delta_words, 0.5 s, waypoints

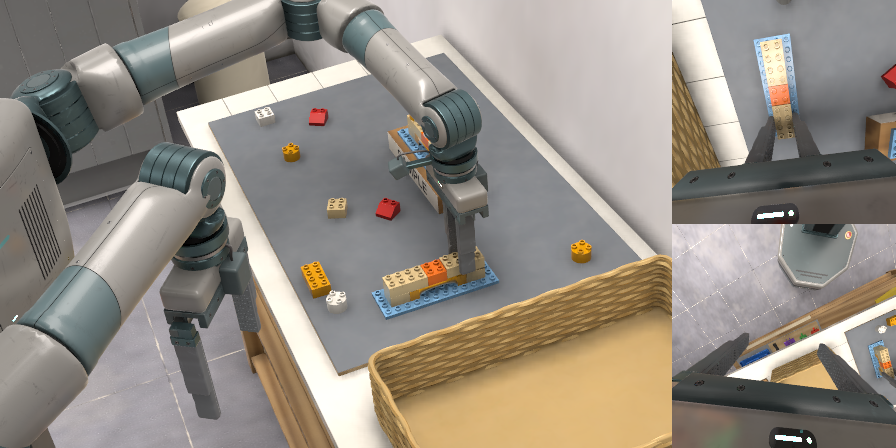R -236 892 914, 0 100 0, 27 0 96, 128. L 55 1135 1351, 0 100 0, -32 0 95, 30. Base. Camera 1931, -8 61 79, 99 13 0

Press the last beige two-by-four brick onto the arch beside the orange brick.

R right 1 down 1 L down 5 tipaway 0 close 30 B500500500
